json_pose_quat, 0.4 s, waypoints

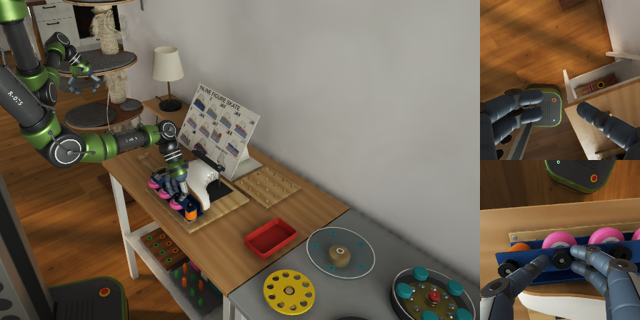R 508 -31 104, -3 5 -100, -42 90 5, 27, tips 0 -23 145, 12 22 146, -12 21 146. L 204 601 249, 0 0 -100, 100 -7 0, 38, tips 0 28 129, 12 -27 131, -12 -27 130. Base. Camera 406 -1079 960, 25 79 -56, 96 -28 3
{"right": {"position": [0.508, -0.031, 0.104], "rotation": [0.008, 0.217, -0.976, -0.026], "gripper": 0.027, "thumb": [0.000, -0.023, 0.145], "index": [0.012, 0.022, 0.146], "middle": [-0.012, 0.021, 0.146]}, "left": {"position": [0.204, 0.601, 0.249], "rotation": [0.002, 0.731, 0.682, -0.001], "gripper": 0.038, "thumb": [0.000, 0.028, 0.129], "index": [0.012, -0.027, 0.131], "middle": [-0.012, -0.027, 0.130]}, "base": [0.000, 0.000, 0.000]}

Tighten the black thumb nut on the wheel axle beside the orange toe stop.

{"right": {"position": [0.508, -0.032, 0.104], "rotation": [0.007, 0.216, -0.976, -0.026], "gripper": 0.010, "thumb": [0.000, -0.011, 0.142], "index": [0.012, 0.011, 0.145], "middle": [-0.012, 0.010, 0.144]}, "left": {"rotation": [0.001, 0.731, 0.682, 0.000]}}
